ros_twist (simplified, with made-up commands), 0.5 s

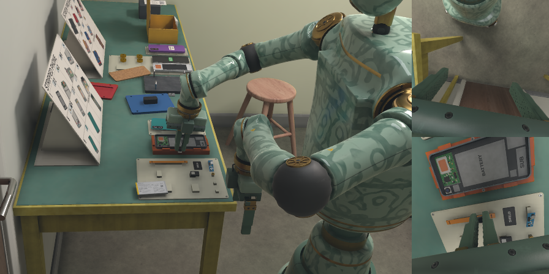R 449 -260 53, 11 -7 -99, -99 -5 -11, 9. L 335 126 118, 0 1 -100, 0 100 1, 110. Base. Camera 581 1031 859, -14 -85 -51, -99 10 9

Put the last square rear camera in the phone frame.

right_twist: {linear: {x: 0.071, y: -0.109, z: -0.028}, angular: {x: -0.05, y: -0.08, z: 0.00}}
right_gripper: {position: 0.009}
left_twist: {linear: {x: 0.000, y: 0.000, z: 0.000}, angular: {x: 0.00, y: 0.00, z: 0.00}}
left_gripper: {position: 0.110}
cmd_vel: {linear: {x: 0.000, y: 0.000}, angular: {z: 0.000}}
